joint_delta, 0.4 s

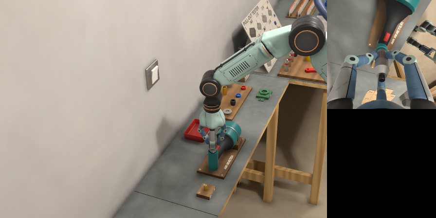R joints -20 26 94 -4 51 -158, 481 172 956, 1 0 -100, -100 0 -1, 24, tips 0 -19 146, 17 9 146, -18 10 146. Torso joints 263. Base. Camera -221 1320 1983, 52 -66 -54, -81 -58 -8

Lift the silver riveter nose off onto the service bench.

R499494498501507394486t500514494i480492490m519491490 B500500500
